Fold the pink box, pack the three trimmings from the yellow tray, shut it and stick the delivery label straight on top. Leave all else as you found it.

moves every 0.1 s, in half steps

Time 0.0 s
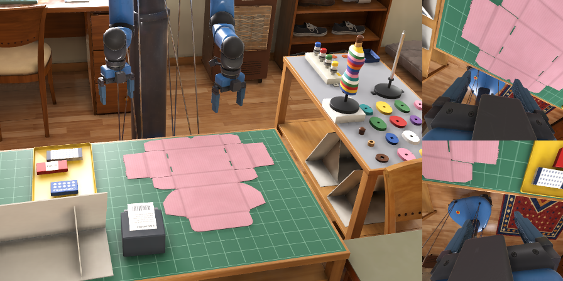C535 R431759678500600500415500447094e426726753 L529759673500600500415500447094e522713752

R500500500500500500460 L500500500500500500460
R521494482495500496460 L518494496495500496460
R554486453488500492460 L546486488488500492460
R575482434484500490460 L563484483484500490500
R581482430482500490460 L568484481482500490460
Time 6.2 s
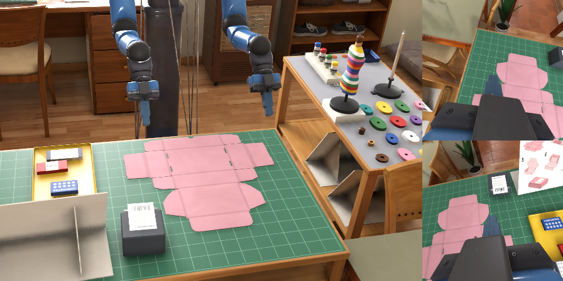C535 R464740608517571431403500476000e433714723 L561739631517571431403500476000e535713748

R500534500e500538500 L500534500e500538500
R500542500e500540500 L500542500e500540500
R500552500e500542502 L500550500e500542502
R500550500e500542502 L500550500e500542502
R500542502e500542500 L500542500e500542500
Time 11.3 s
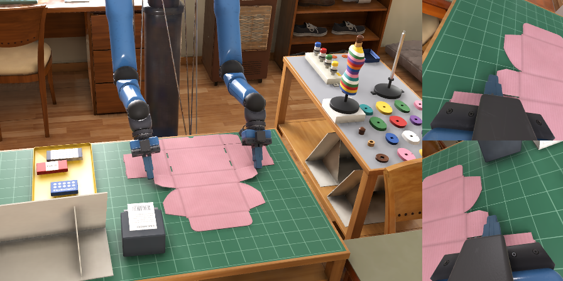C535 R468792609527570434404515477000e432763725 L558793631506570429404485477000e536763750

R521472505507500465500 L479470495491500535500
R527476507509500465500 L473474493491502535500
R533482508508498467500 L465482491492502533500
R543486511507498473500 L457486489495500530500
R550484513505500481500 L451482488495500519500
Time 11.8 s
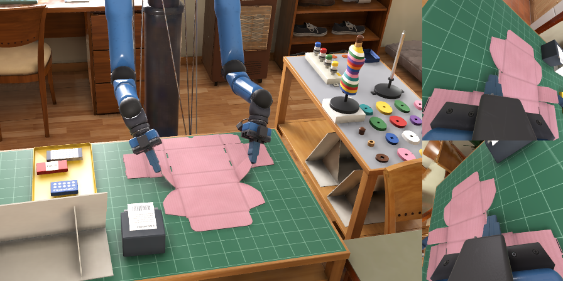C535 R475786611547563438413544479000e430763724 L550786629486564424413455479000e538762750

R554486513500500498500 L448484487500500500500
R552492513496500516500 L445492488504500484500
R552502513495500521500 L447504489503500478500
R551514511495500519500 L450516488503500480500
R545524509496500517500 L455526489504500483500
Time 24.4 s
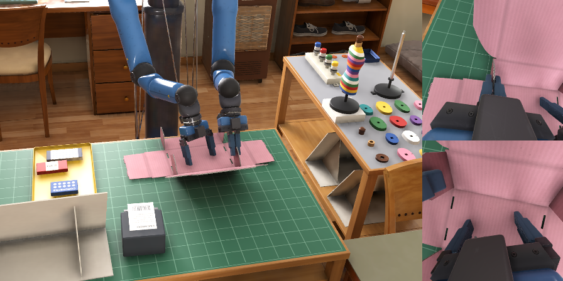C535 R509796642527590466421501439093e449760727 L537784636515578439403500476008e526762748

L484516550514504501500
L486520542512504501500
L489516526508502502500
hold
hold
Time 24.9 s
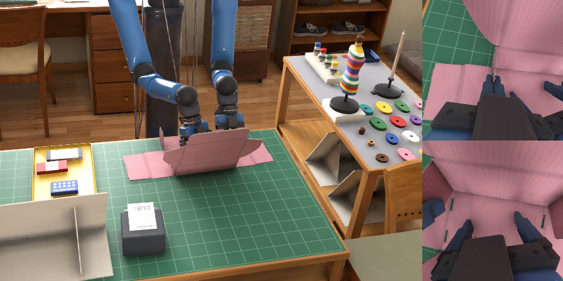C535 R509796642527590465420500439093e449760727 L535787645513582445403500477006e526765753

hold
L496502499502500500518
hold
hold
hold
hold
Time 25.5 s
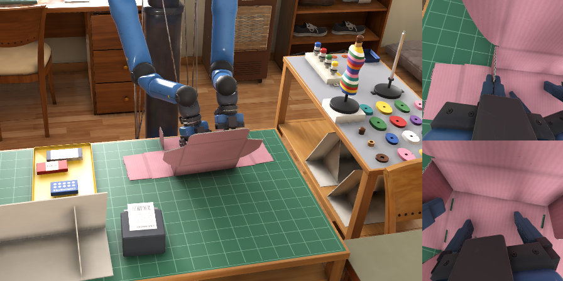C535 R509796642527590465420500439093e449760727 L535787645513582445403500477006e526765753

hold
hold
hold
L498484508500498500500
L496448526500492500500
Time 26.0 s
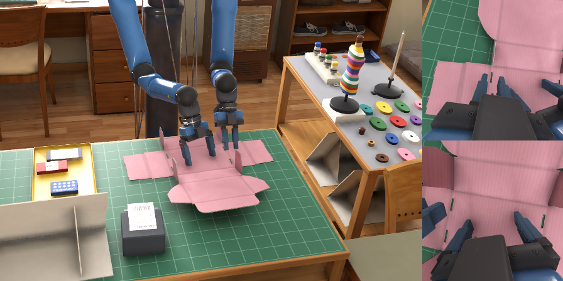C535 R509796642527590465420500439093e449760727 L534784648514582445403500476024e525765753

L491436545500490500500
L485452560498490500500
L480478571494494499500
L478498581492498498500
L474510588491500496500
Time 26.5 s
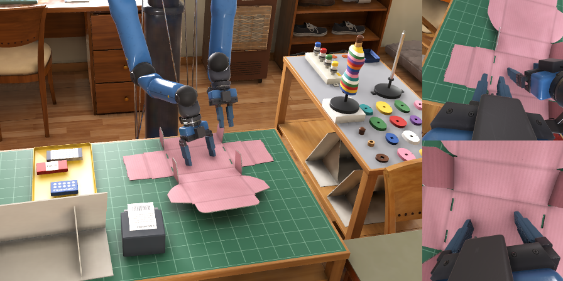C535 R509796642527589465420500439093e449760727 L529775668518579441404500470024e523771766

L474514588491500496500
L478522573492500498500
L487536544496500499500
L493548519499500498500
L499556504
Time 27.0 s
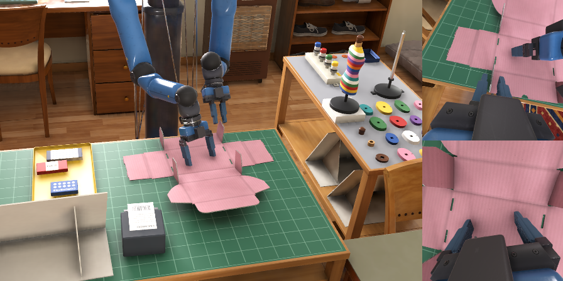C535 R509796642527589465420500440093e449760727 L525783682520575437404500471024e524776788

L500548498
hold
hold
L499502496
L499504496500500500497
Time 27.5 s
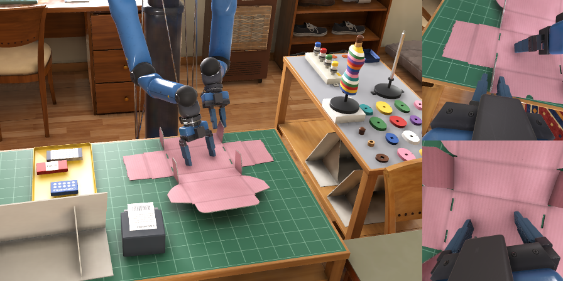C535 R509796642527589465420500440093e449760727 L525787682520575437404500470024e524776791

L501502496500500500497
L501502496
hold
L501502494502500500497
hold
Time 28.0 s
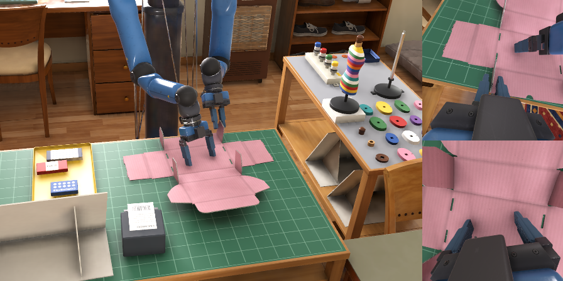C535 R509796642527589465420500440093e449760727 L525787682520575437404500471018e524776791

L501502496500500500497
hold
L499504496500500500497
hold
L501502496502500500497
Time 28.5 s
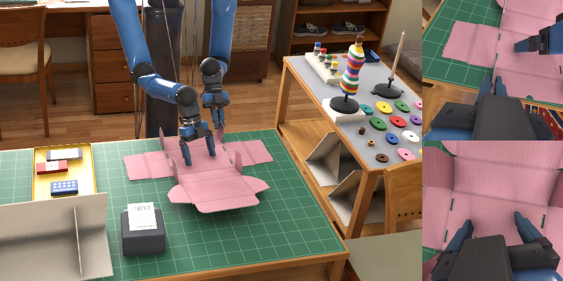C535 R509796642527589465420500440093e449760727 L525787682520575437404500470009e524776791

hold
L501502496500500500497
hold
hold
hold
L502496484502500500500
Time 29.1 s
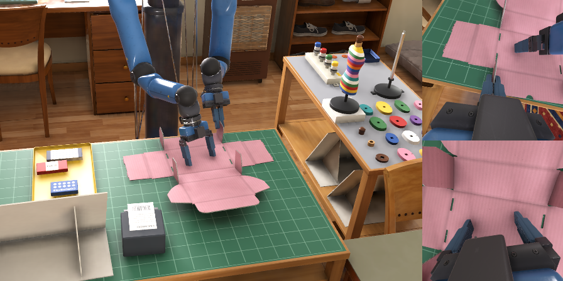C535 R509796642527589465420500440093e449760727 L525787682520575437404500470006e524776791

L505484464506500501500
L511482449508500502500
L514488442507500504500
L516496442507500504500
L517504438508500502500
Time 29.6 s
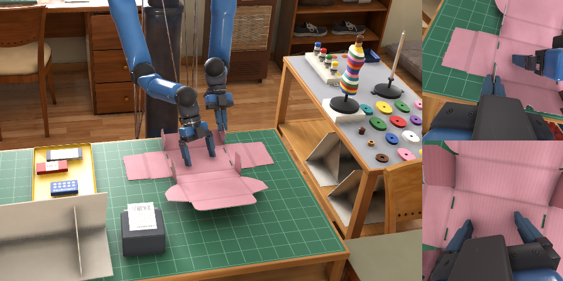C535 R508796641527589464420500440094e449760727 L528783671518579442404500471006e523774775

L514530442502498500506
L514560452490498498500
L515574456492500498522
L518574453506498500500
L519526441506498501500
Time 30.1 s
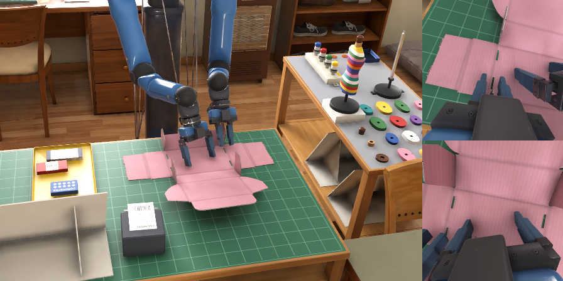C535 R508796641527589463420500440094e449760727 L531791658518578440404500471029e524772768

L515528448508498502500
L516536450506498501500
L515542456
L512542470
hold
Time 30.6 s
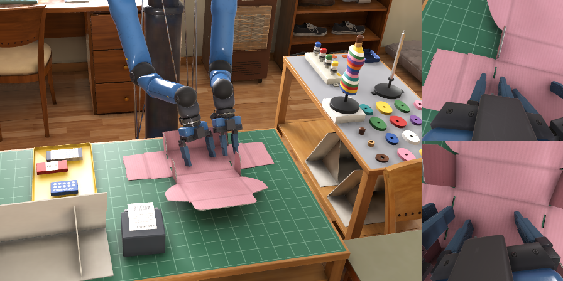C535 R508796641527589463420500440094e449760727 L534792647517582445405500470029e525766755

hold
hold
L496498516496504499500
L488470530496508499500
L483468543486506497500
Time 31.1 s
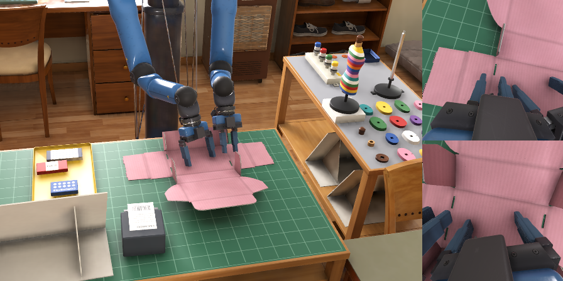C535 R508796641527589464420500440094e449760727 L533789650515583446404500473029e525767757

L482488557483502494500
L485514554481500493500
L489528536483502496500
L500524502494500499500
L508514469508500502500
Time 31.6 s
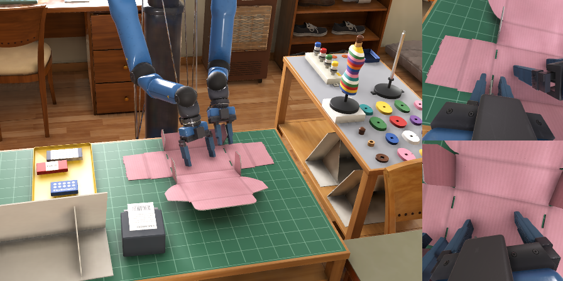C535 R508796641527589464420500440094e449760727 L530791661518574435404500474029e524773774

L512510451514500503500
L515514448514500503500
L517524447510500502500
L516532450506500501500
L514534458
